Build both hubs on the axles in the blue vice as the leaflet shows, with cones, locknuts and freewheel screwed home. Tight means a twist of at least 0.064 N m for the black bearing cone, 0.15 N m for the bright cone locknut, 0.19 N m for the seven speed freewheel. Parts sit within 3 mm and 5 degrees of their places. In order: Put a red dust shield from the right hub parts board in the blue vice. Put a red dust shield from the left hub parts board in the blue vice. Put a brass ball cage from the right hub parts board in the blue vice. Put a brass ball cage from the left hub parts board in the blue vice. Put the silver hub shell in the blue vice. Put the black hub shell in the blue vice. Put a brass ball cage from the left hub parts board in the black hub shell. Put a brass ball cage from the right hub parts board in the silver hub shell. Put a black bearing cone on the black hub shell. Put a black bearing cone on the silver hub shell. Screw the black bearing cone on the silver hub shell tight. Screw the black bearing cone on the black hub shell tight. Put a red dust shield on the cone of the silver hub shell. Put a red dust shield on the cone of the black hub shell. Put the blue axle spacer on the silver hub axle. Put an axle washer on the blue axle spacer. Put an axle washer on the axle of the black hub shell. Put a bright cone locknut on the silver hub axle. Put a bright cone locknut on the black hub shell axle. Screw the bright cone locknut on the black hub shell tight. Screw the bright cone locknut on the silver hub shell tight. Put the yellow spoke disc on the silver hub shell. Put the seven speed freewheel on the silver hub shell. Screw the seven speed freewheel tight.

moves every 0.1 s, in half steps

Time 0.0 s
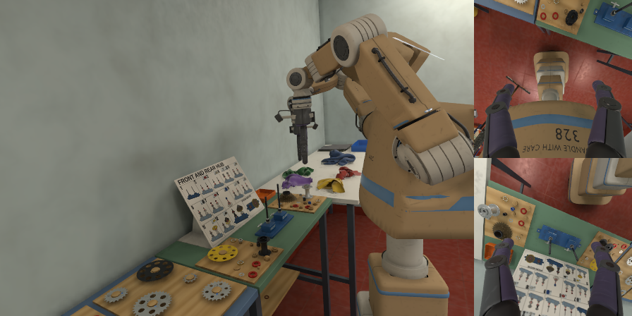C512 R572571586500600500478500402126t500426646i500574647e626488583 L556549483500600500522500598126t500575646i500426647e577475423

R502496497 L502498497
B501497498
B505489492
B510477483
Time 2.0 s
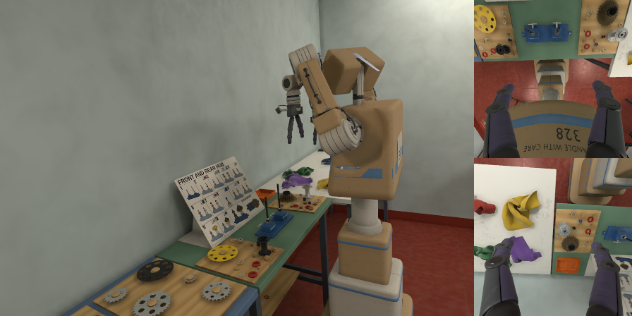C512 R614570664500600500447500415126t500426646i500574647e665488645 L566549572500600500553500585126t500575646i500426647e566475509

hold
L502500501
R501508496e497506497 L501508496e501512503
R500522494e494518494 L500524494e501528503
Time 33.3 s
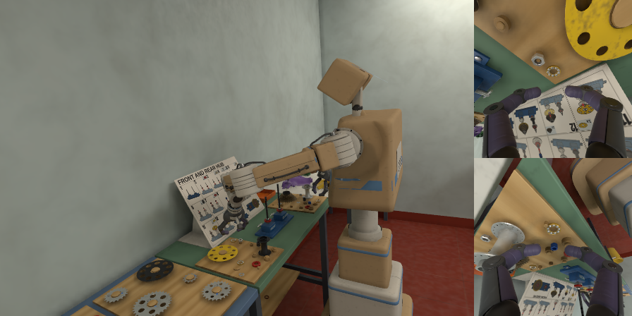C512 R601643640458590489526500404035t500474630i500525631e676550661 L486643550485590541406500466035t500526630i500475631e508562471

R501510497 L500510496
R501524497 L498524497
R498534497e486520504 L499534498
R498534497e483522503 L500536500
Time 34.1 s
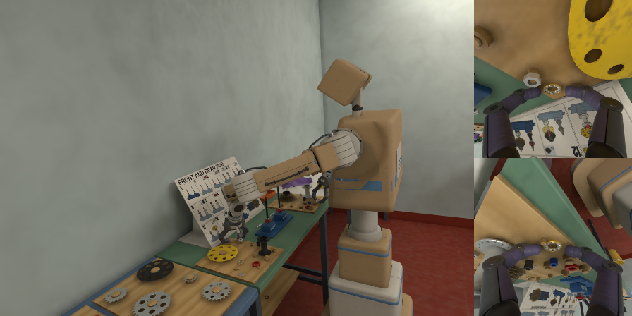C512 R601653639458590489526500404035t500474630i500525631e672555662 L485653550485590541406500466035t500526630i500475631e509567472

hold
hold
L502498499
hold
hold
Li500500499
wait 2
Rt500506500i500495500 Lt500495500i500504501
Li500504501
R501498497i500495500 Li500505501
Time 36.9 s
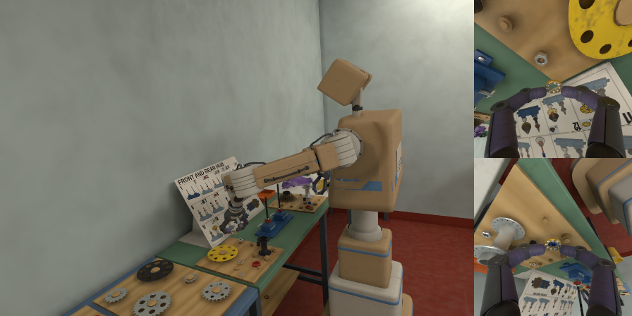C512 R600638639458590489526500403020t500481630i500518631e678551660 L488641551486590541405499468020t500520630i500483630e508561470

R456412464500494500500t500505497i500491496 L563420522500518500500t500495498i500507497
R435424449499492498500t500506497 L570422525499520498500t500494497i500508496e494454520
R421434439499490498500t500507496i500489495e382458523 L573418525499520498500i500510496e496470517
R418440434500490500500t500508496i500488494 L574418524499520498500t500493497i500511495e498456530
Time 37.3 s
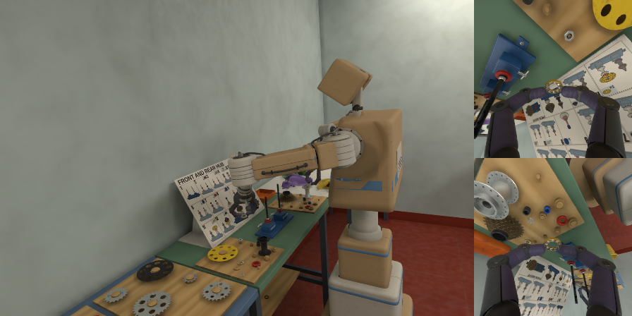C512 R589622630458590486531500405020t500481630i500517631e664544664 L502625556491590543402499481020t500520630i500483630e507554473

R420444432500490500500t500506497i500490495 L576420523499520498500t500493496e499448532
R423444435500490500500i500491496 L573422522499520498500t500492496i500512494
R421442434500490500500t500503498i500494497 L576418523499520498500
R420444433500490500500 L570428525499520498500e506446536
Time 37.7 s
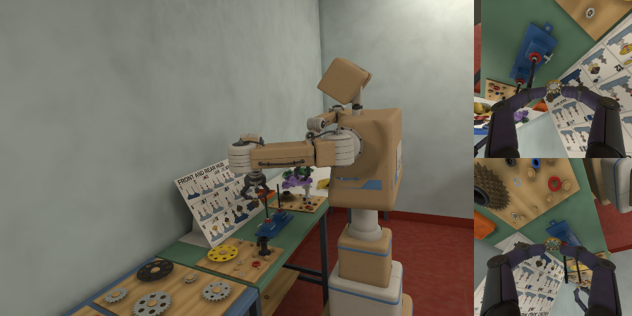C512 R572611617460590484537500407020t500481630i500517631e639535662 L516609561497590544400499494020t500520630i500483631e507543479

R420442433500490500500 L562444527500518500500e510446539
R422444436498490501500 L545472523499512498500e509466532
R420442437499490503500 L526496522i500510495
R426454438501492502500t500504498 L511514514502502499500t500495498i500507497
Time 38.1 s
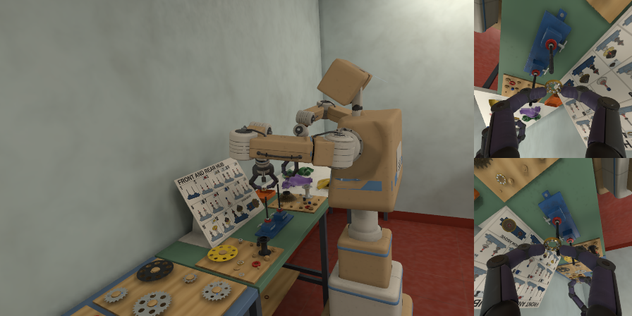C512 R557602605461590481543500410020t500480630i500517631e620526653 L525602566501590543400499503020t500520630i500483631e508536486

R430462442501492502500 L504510507t500496498i500506497
R444482453e446486456 L502504499
R463506471
R483516487
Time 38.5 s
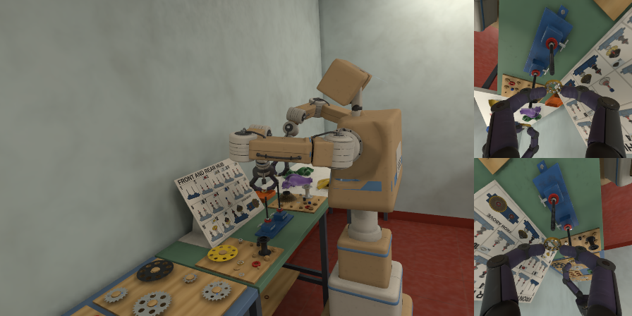C512 R543597594462590480547500412020t500480630i500517631e609523644 L526604567501590544400500503020t500520630i500483631e508537486

R495512496
R500504500
R502500499
hold
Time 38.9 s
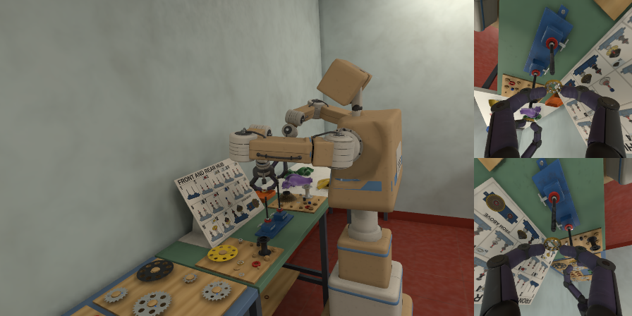C512 R542599594461590480547500412020t500480630i500517631e608524644 L526604567501590544400500503020t500520630i500483631e508537486

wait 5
R503498501 L503498501
hold
hold
hold
R504510500 L504508500
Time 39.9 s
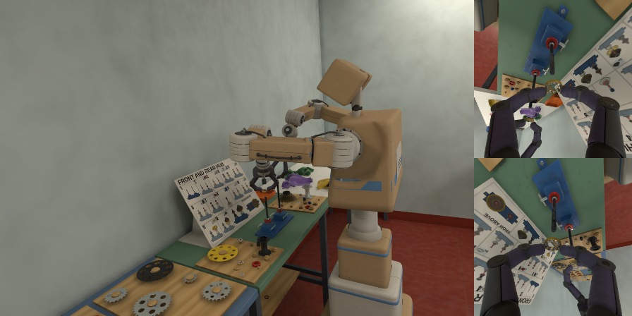C512 R542599594461590480547500412020t500480630i500517631e608525644 L526604568501590544400500503020t500520630i500483631e508537487

R504524500 L506520498
R504538500 L504534500
R503546498 L504542500
R503562498 L502554499
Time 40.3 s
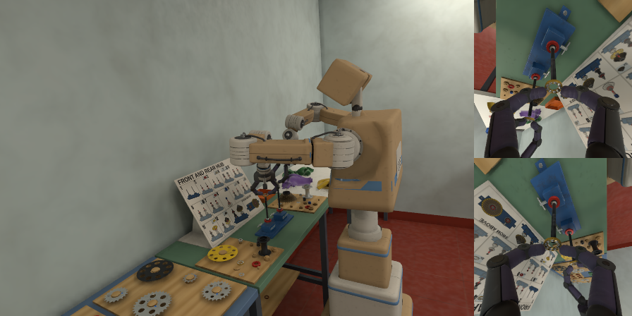C512 R543606594461590480547500412020t500480630i500517631e606529645 L526611568501590544400500503020t500520630i500483631e508542487

R502576499 L503566498
R502590499 L502580499
R504598500t500505498i500493497e488566500 L503586498
R504588500t500506497i500492496e491558496 L503576498500500500500t500495498i500508497e501536497
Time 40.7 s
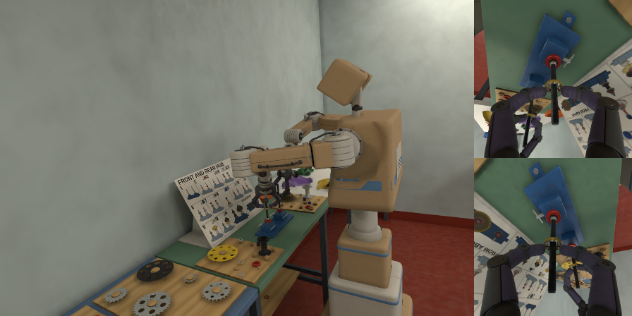C512 R543625594462590480547500412020t500480630i500517631e604542645 L526627568501590544400500503020t500520630i500483631e508553488

R502568499i500490496 L503556498t500494497i500509496e505534504
R502548499t500507496i500489495 L502538499t500493497i500510495
R503532501t500506497i500490496 L502524499t500494497i500509495
R503516501t500504498i500494497 L502512499t500496498i500506497
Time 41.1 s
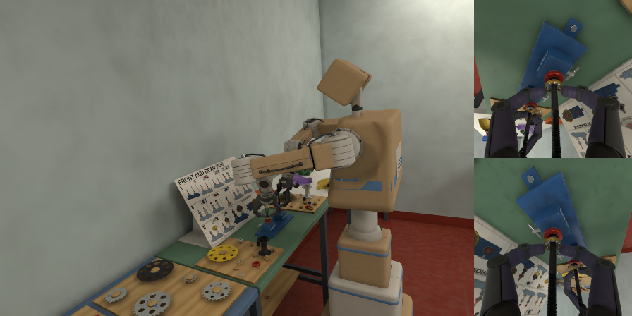C512 R542635594462590480547500412020t500480630i500517631e603549644 L527636568502590544400500503020t500520630i500483631e509558488

R503506501 L502506499
R502500499
hold
hold
Rt500502499i500497499 Lt500498499i500503499
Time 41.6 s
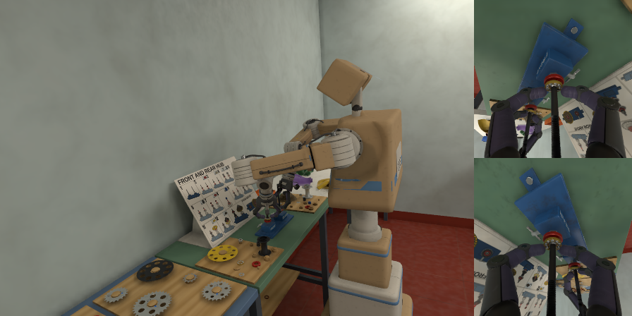C512 R543637594461590480547500412020t500481630i500517631e603550644 L526638568501590544400500503020t500520630i500483631e509559488

Rt500501500i500499500 Lt500501500i500501500
Rt500498500i500502500 Lt500502500i500498500
Rt500495500i500505500 Lt500505500i500495500
Rt500493500i500508500 Lt500506500i500492500
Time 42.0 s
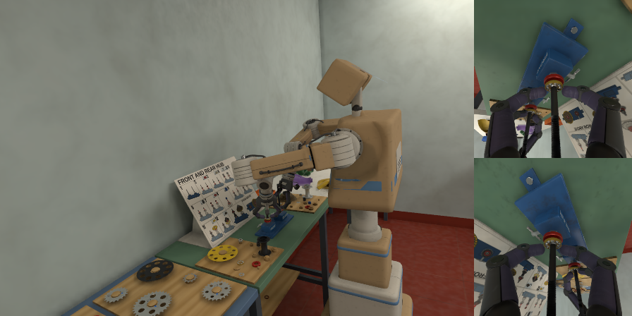C512 R543637594461590480547500412024t500478630i500519631e603550644 L526638568501590544400500503024t500522630i500481631e509559488

Rt500496500 Lt500504500
hold
hold
Lt500499500
hold
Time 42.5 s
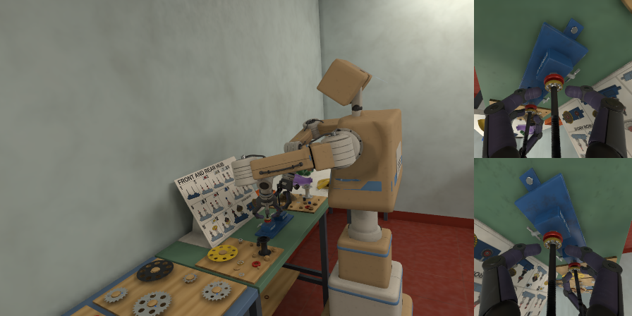C512 R543637594461590480547500412035t500474630i500526631e603550644 L526638568501590544400500503034t500526630i500475631e509559488

R507496503i500500499 L503494493
R516492507 L502490485
R530484514 L500484467
R545476523 L499476446
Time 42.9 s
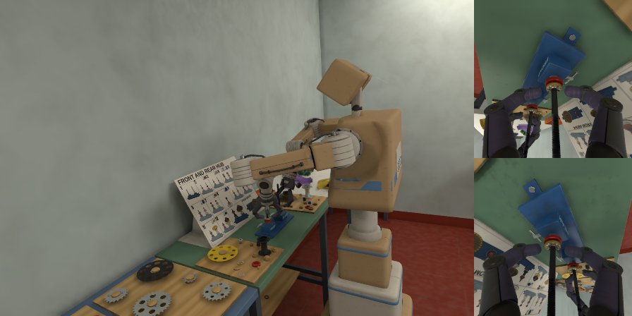C512 R547635596461590480547500412034t500474630i500525630e605549647 L526636563501590544400500503033t500525630i500475631e508558484

R556476540t500492502i500512507 L495476428493500500500t500508502i500488506
R561482563t500488510i500514514 L487480411481500500500t500512508i500485511
R563490581t500485513e587488552 L482488400469500500500t500514511i500486510
R561494585t500491510i500508507e590488545 L479490400465500501500
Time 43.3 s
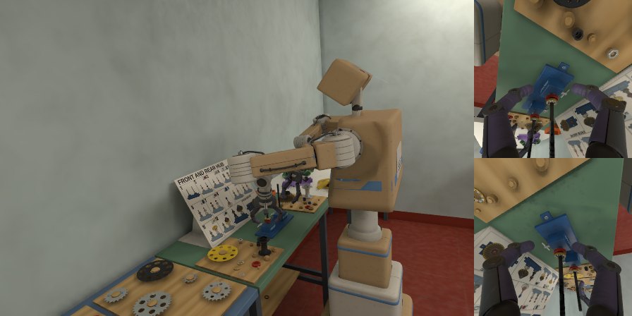C512 R559632609461590480547501412063t500460642i500540643e620546656 L523632544501595531400500503063t500539640i500460642e506553475

R560494588 L477490396463498502500
R560494588 L477492396465498501500t500502501e497452488
R560494588 L480494404467498500500t500501500e503446493
R559494586t500498500 L483494416469500500500e502450499
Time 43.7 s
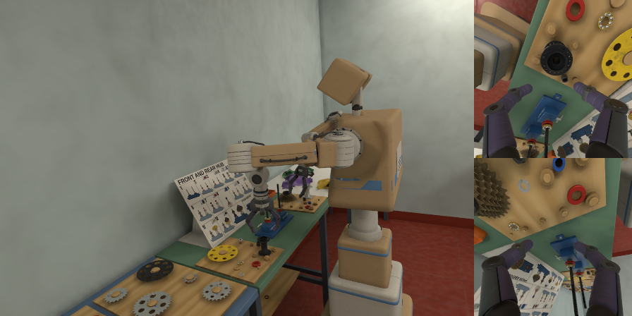C512 R571632628461590480547500412068t500458645i500543645e640545663 L519631524500600509400500502067t500542642i500458643e506544470

R558494589 L486500436477500501500e503462505
R558494589 L492510460484500501500e500480507
R558492589500502500500 L495512482e499492510
R560494588 L499510491
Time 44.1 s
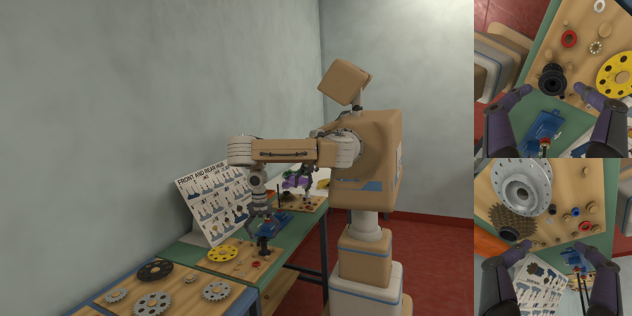C512 R581631644461590480547500411070t500457645i500543645e658545664 L517633517500600500400500502067t500542642i500458643e507539471

R555494579 L501504497
R547496567
R534502550502502499500
R520510528
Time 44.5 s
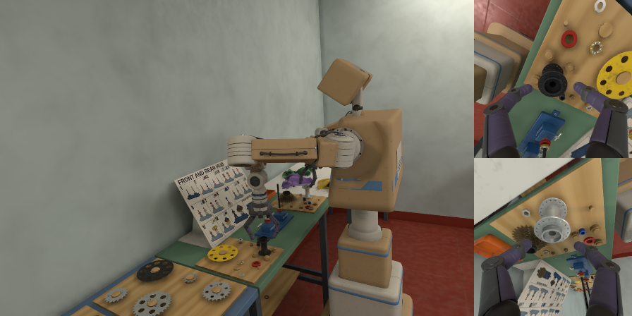C512 R591631659461590480546500411070t500457645i500543645e668546663 L517634517500600500400500502067t500542642i500458643e507539471

R510512512
R504508502
hold
hold
R501498497
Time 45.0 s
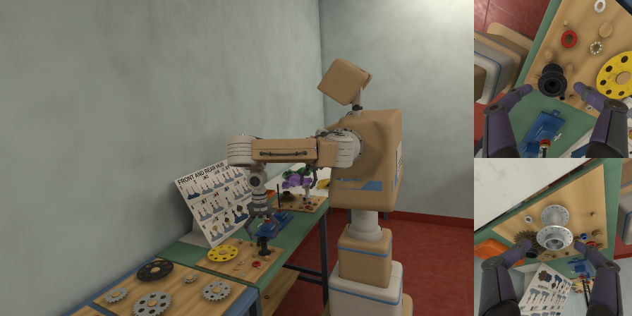C512 R592633660461590480545500411070t500457645i500543645e668546663 L517634517500600500400500502067t500542642i500458643e507539471

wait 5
R500496496 L500498496
hold
R500496496
hold
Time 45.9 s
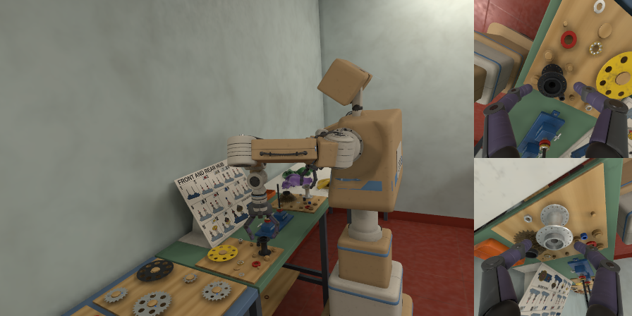C512 R591633660461590480545500411070t500457645i500543645e668546663 L517634517500600500400500502067t500542642i500458643e507539471

hold
R500504496 L502506499
R498514494 L502516499
R498522494 L502524499
R501524494 L502526499
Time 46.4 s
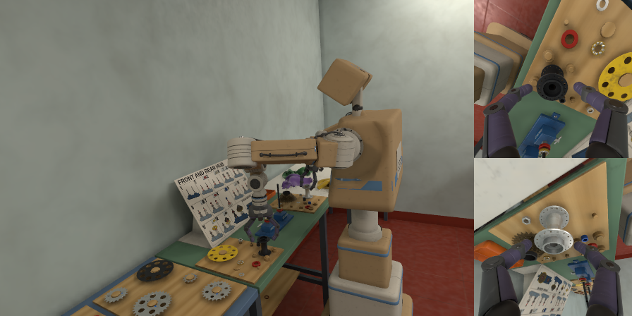C512 R591636660461590480546500411070t500457645i500543645e667547663 L517637517500600500400500502067t500542642i500458643e506541472

R501524494 L503526498
R501520497 L502520496
R501518497 L501518497
R501514497 L501516497
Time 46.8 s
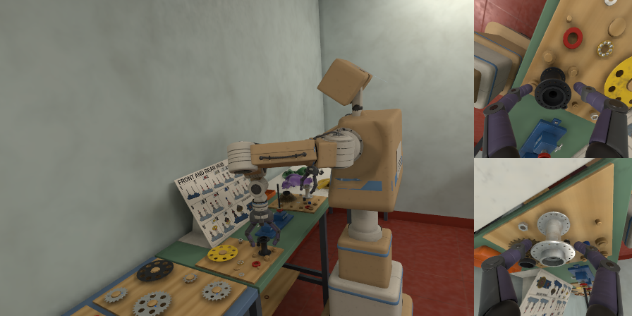C512 R591641659461590480546500411070t500457645i500543645e665549664 L517642517500600500400500502067t500542642i500458643e506545473

R502508499 L501510497
R502502499 L501504497
hold
R501498497
